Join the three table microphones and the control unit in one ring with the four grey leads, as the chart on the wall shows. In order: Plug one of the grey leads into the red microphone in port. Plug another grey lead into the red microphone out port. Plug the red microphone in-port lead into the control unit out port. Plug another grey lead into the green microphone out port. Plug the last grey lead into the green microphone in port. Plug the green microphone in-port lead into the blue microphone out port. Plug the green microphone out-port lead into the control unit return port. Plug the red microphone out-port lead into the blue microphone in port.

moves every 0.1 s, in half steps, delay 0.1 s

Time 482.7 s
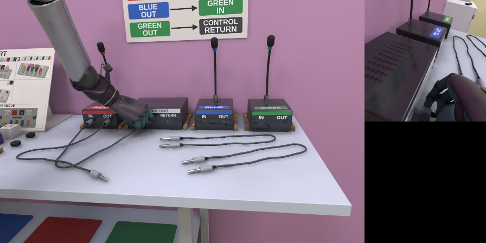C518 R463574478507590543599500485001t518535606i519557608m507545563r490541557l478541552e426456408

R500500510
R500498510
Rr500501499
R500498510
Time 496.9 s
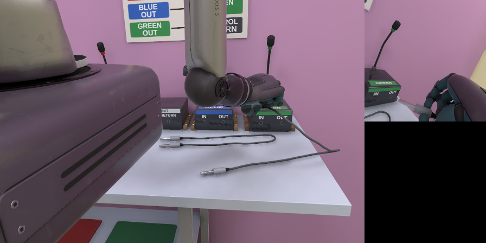C518 R547547423535579550576445534001t519534606i519557607m507545563r490543556l478542551e510436379

R561546543504552536500
R561554546507546543500
R559562550509538549500
R557566551512532552500
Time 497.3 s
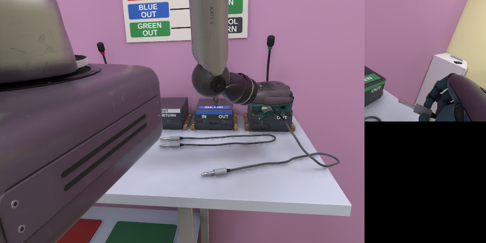C518 R558555429534585540592461506001t519534606i519557607m507545563r490543556l478542551e511439380

R550564552512524550500
R542560548511516542500
R530550543508510532500
R522540536505504522500
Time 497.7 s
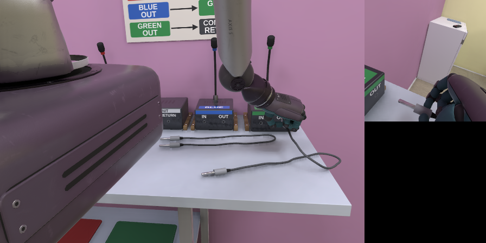C518 R566567439515590542599489488001t519534606i519557607m507545563r490543556l478542551e518447379

R512522524
R506510511501500504500
R500500500501500502500t502513493i502488493
Rt501508496i501492496m500501499r500501499l500501499
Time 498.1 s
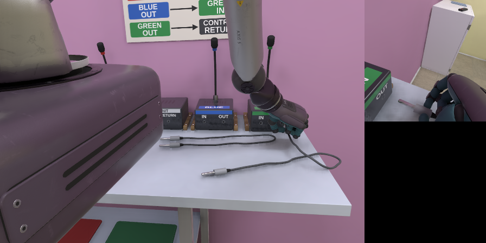C518 R569572444507590543599499486001t519534606i519557607m507545563r490543556l478542551e521452380

Rt501507497i500493497
Ri499493496
Rl500499500
hold
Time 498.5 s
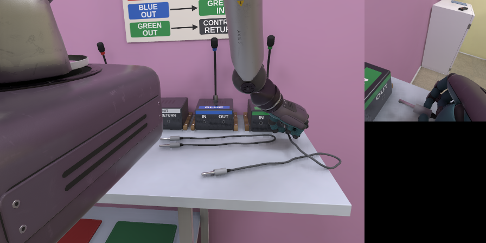C518 R569572444506590544599500486002t519534606i518557608m506546562r490543555l478543550e521452380

R498500501
R498502507
R499504514
R499506521
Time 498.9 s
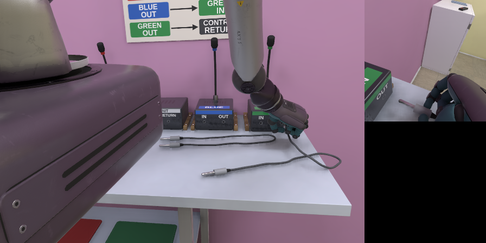C518 R569573444506590544599500486003t519534606i518557608m506546562r490543555l478542550e521452380

R500504526
R500504526
R502500524
R502498519
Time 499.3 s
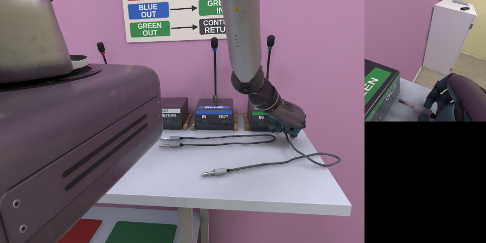C518 R569574448506590543599500486003t519534606i518557608m506546562r490543555l478542550e520455382

R501498514
R502498509497498500500
R504496507497494500500
R505496509497492500500
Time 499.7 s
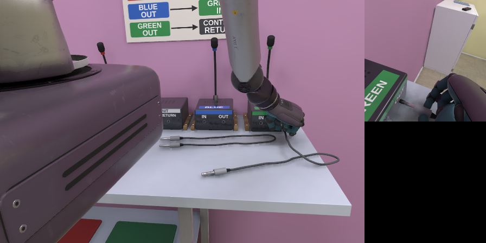C518 R569574452506590543599500486003t519534606i518557608m506546562r490543555l478542550e519457383

R505496509497492500500
hold
hold
hold
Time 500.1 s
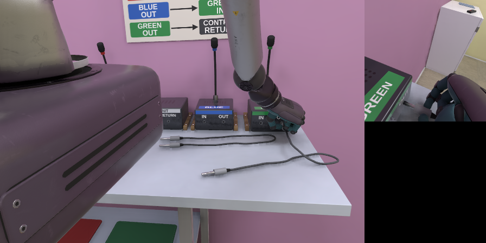C518 R570573453505591542600499490003t519534606i518557608m506546562r490543555l478542550e519457383

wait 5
R499498506
R500498513
R500498518
R501496523t501509495i502491495m500499501r500500501l501500501
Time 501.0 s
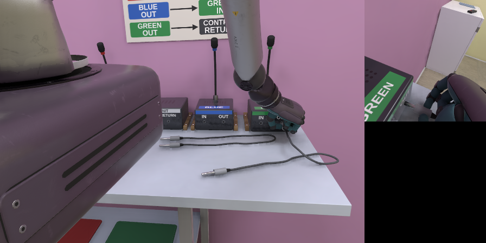C518 R570573454504591541600499491003t519534606i518557608m506546562r490543555l478542550e519458383

R501498523t501511494i502490494
R502498524t502513493i503488493
R500498526500498500500t502514493i503486492
R500496526t502516492i503485491
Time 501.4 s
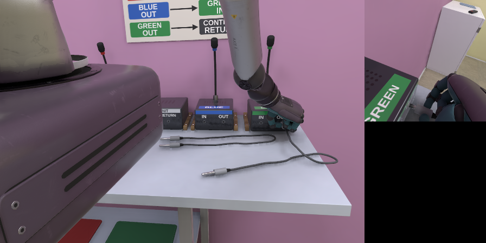C518 R571573457505591541600499490002t518534606i518557607m507545563r490543556l478542551e519460384

R499496521t503517491i504484490
R499496521
R500496518
hold
